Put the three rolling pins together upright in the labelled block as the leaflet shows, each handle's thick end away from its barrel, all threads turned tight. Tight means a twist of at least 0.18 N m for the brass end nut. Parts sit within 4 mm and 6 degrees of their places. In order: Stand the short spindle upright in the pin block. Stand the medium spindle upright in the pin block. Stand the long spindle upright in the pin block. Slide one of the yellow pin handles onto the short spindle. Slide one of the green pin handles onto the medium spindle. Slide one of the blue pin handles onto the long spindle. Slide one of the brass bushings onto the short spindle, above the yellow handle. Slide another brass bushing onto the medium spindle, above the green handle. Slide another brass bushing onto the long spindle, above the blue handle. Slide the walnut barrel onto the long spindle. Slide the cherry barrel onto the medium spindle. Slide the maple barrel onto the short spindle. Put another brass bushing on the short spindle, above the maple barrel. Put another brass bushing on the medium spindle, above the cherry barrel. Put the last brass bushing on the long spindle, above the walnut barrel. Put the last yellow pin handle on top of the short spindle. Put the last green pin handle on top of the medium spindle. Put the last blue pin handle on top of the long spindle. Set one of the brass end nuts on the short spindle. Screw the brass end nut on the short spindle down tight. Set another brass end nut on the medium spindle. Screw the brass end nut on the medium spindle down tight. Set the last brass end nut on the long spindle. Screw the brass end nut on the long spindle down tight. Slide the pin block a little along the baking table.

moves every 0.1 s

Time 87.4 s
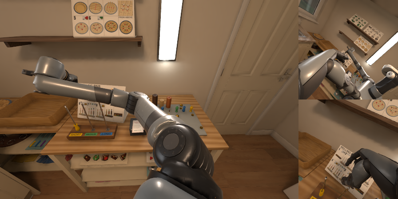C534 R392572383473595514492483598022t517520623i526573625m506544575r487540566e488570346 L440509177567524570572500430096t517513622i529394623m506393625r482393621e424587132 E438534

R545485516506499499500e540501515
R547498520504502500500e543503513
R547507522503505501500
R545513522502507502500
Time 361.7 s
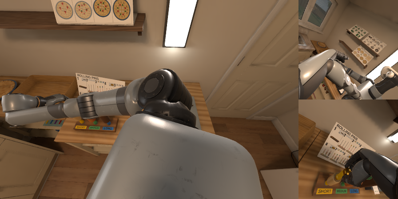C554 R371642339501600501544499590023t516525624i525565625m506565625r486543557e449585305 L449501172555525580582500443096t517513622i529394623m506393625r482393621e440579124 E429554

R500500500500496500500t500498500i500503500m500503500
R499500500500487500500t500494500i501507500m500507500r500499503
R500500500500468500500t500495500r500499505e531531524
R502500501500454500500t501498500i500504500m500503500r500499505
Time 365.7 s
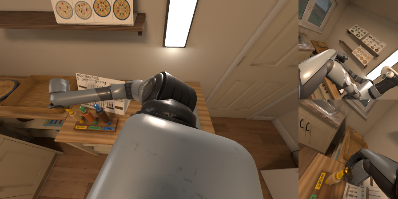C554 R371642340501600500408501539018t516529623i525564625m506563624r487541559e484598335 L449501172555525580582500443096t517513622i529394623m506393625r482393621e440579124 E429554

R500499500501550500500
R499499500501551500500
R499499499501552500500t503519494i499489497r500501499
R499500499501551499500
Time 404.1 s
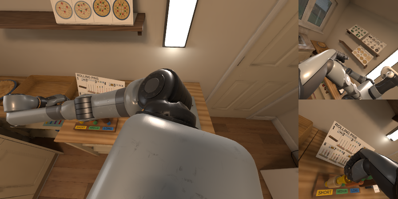C554 R371643340501600501547499588000t521546619i524557624m506551621r486543556e448584301 L449501172555525580582500443096t517513622i529394623m506393625r482393621e440579124 E429554

Rt497497501i500498499m500503501r500499502
Rt496485503i501508500m500513502r500499505
Rt495477504i501514501m500519503r500498509
Rt495475504i501513501m500517502r500499508
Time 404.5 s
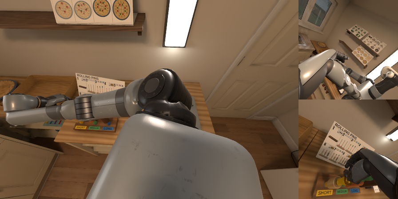C554 R371643340500600501547499588013t520537621i525567624m506566624r487541563e448584301 L449501172555525580582500443096t517513622i529394623m506393625r482393621e440579124 E429554

Rt495474503m500509501
Rt495478502r500500502
Rt495483500
Rt494488500
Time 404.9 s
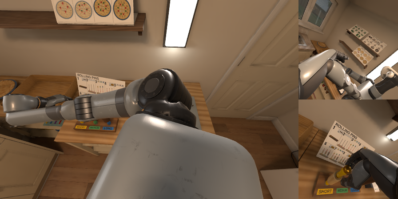C554 R371643339501600501547499588042t515513623i526572625m506572624r487541566e448584301 L449501172555525580582500443096t517513622i529394623m506393625r482393621e441579124 E429554

Rt499502500
R501499501t502508500
Rt502509500
Rt502506500
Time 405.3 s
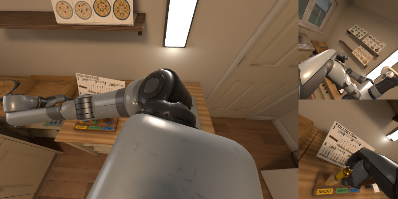C554 R371643340500600501547499588036t516519623i526572625m506572624r487540566e448584302 L449501172555525580582500443096t517513622i529394623m506393625r482393621e440579124 E429554

L499500501
hold
Rt500501500
hold
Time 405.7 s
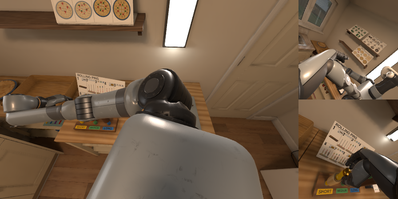C554 R371643340500600501547499588034t517521623i526572625m506572624r487540566e448584302 L449501172555525580582500443096t517513622i529394623m506393625r482393621e440579125 E429554

R500500499 L501500500
hold
hold
hold
hold
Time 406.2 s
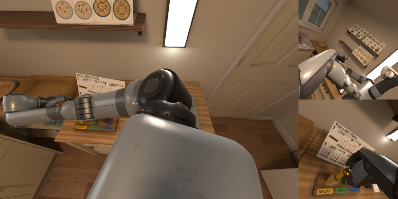C554 R371643339500600501547499588034t517521623i526572625m506572624r487540566e448584302 L449501172555525580582500443096t517513622i529394623m506393625r482393621e440579124 E429554

R499500500500482500500
R500500500500465500500
R503500502500457500500
R502500502500452500500
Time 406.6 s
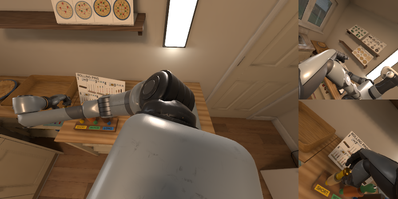C554 R371643339500600501496499600034t517521623i526572625m506572624r487540566e460597311 L449501172555525580582500443096t517513622i529394623m506393625r482393621e440579124 E429554

R502500500500461500500
R501500499500481500500
hold
hold
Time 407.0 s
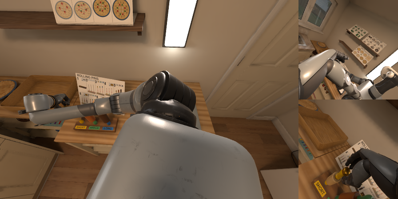C554 R371643339500600501470499595034t517521623i526572625m506572624r487540566e469601318 L449501172555525580582500443096t517513622i529394623m506393625r482393621e440579124 E429554

hold
R500500498t500505500i499495500m500495500
R499500496500501500500t500511500i499489500m500489500
R499500497500502500500t500511500i499488500m500489500
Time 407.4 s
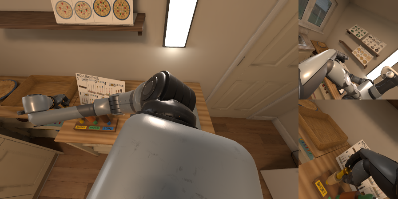C554 R370643338500600501471499596022t517527624i525566625m506565625r487540566e468601317 L449501172555525580582500443096t517513622i529394623m506393625r482393621e440579124 E429554

Rt500503499i500499499m500499499
R499500499500502500500t502517494i500495497m500495496r500500498 L499500499
R499500500500502500500t504530488i499489495m500489494r500500497
R500499501500502500500t504533486i499484494m500485493
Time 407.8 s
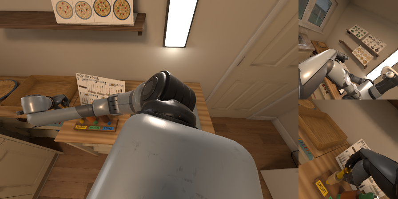C554 R371643338501600501474499597019t516531623i525566624m506565624r487541564e468601316 L449501172555525580582500443096t517513622i529394623m506393625r482393621e441579124 E429554

R500499501500502500500t504532486i499482494m500483493r500500497
R500499500500503500500r500500497
R500499499500504500500t505532486
R500499499500506500500t506532486r500500497
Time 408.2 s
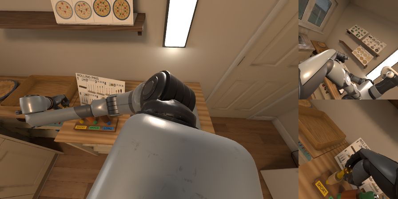C554 R370643338501600501479499598018t515531623i525565624m506565624r487541561e466600315 L449501172555525580582500443096t517513622i529394623m506393625r482393621e440579124 E429554

R500499500500508500500
R500499500500510500500
R501499500500509500500m500482492r500501498
R501499500500506500500
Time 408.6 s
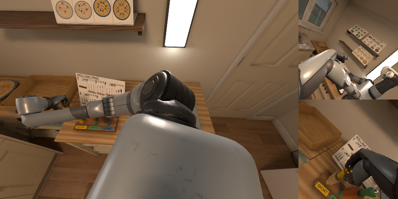C554 R370643338501600501491499600018t514530623i525564624m506566624r487541558e464599313 L449501172555525580582500443096t517513622i529394623m506393625r482393621e441579124 E429554

hold
Rt509533486r500501499
hold
hold
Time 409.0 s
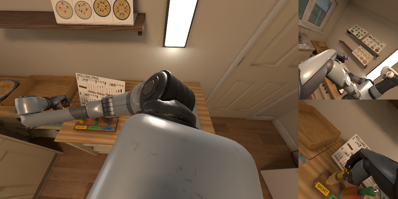C554 R370643338501600501493499600017t518531623i525563624m506566624r486542557e463599312 L449501172555525580582500443096t517513622i529394623m506393625r482393621e440579124 E429554

hold
hold
R501498499
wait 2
R501498500500505501500
R501498500500510501500
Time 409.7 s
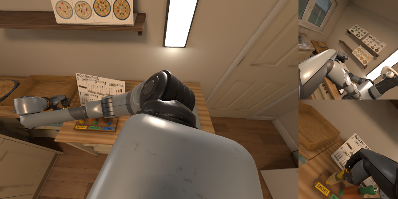C554 R371643338500600501497499600017t518531623i525563624m506566624r486542557e463599312 L449501172555525580582500443096t517513622i529394623m506393625r482393621e440579124 E429554

R500498499500512500500t504532485i499486495
R500499499500511500500
R501498499500507500500
Rt506532486m500480491
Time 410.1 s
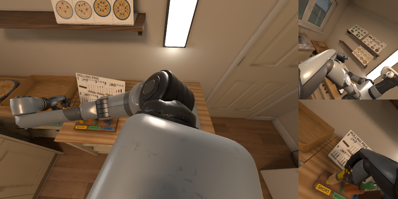C554 R371643338501600501510499600017t516531623i525562624m506567625r486542557e459596309 L449501172555525580582500443096t517513622i529394623m506393625r482393621e441579124 E429554

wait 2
Rt503517495i499493498m500489496
R500497500t500501500i500499500m500499500
Rt500499500i500501500m500501500
R501497499t500499500i500502500m500502500
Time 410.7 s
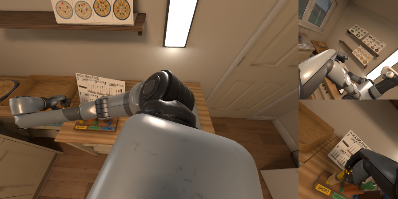C554 R370643338501600501510499599021t515528623i525563624m506568625r486542557e459596309 L449501172555525580582500443096t517513622i529394623m506393625r482393621e441579124 E429554

R501497499t501499499m500502499
R501497500i500502500m500502500
R500491501t501490500i501510500m500507500r500499504
R501483502t501489500i501513500m500508500r500499505
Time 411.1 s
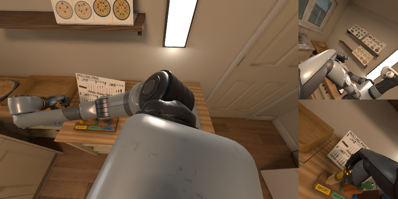C554 R370640338500600501510499599028t516526623i525568624m506572625r487542558e458596309 L449501172555525580582500443096t517513622i529394623m506393625r482393621e440579124 E429554

R505476506t501492501i501508501m500504500r500499505
R511472513r500499505
R520474524r500499505
R528478533e522506526
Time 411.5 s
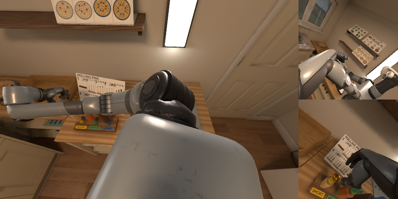C554 R375629344500600501510499599042t517517624i526576625m506576625r487540565e462597315 L449501172555524580582500443096t517513622i529394623m506393625r482393621e440579125 E429554

R533484538e526507528
R535488539e528507525
R536491538500501500500
R536493537500503500500
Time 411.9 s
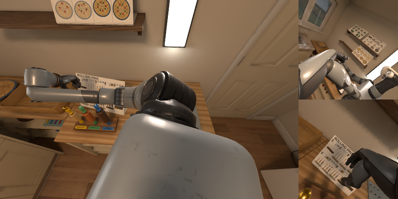C554 R390623360500600501511499599042t517517624i526576625m506576625r487540567e475600325 L449501172555525580582500443096t517513622i529394623m506393625r482393621e440579124 E429554

R538496536500504499500
R539497536500504499500
R539499536500504500500
R540500536500504500500e531501514
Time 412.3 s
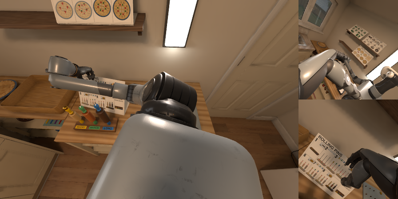C554 R407622376500600500517500599042t517517624i526576625m506576625r487540567e487602332 L449501172555525580582500443096t517513622i529394623m506393625r482393621e440579124 E429554

R541502533500504499500e531500513
R541503532501505500500e530501510
R542505531500505500500
R543505530500505500500
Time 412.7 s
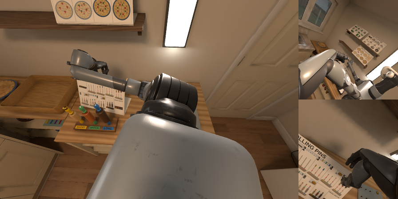C554 R426623391500600500523500597042t517517624i526576625m506576625r487540567e501603336 L449501172555525580582500443096t517513622i529394623m506393625r482393621e440579124 E429554

R543506529500505500500
R544508528500506499500
R545509527500506499500
R545510526501506500500e530499500
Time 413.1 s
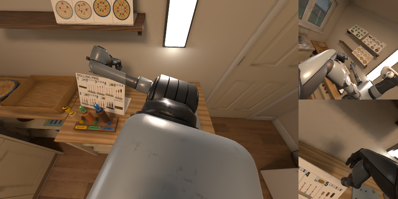C554 R445626403500600500531500595042t517517624i526576625m506576625r487540567e514603337 L449501172555525580582500443096t517513622i529394623m506393625r482393621e440579124 E429554

R546511524501506500500e531499499
R547512522500506500500e528499496
R546514519500506500500e526500494
R546515517500506500500
